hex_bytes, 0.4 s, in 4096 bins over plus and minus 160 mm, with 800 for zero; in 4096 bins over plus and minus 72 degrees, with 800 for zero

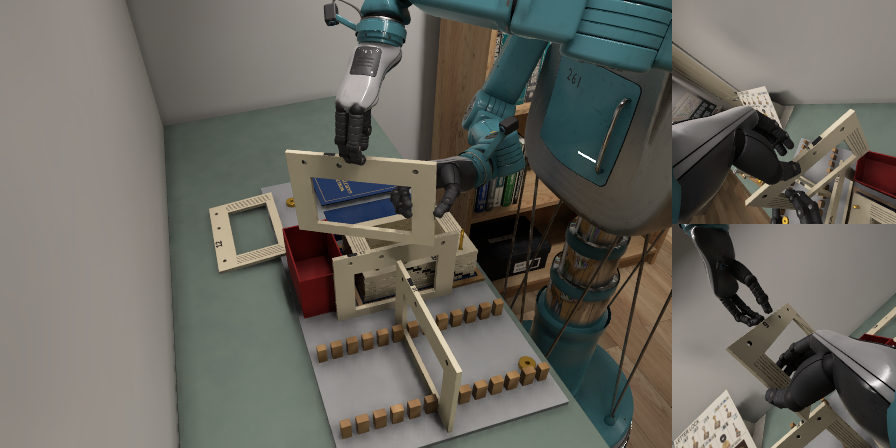R 102 483 614, -28 2 -96, -96 -2 28, 29, tips 16 24 125, 24 68 126, 6 67 125. L 10 387 631, 0 100 0, 33 0 94, 20, tips 15 -29 125, 23 -64 125, 7 -64 125. Base. Camera 748, -3 64 77, 100 5 0

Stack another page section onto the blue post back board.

7B57E56FC8577017F0DB37F08077F58008008008008008006F173D7D88007FF916CA5800800800800800800800800800800800800
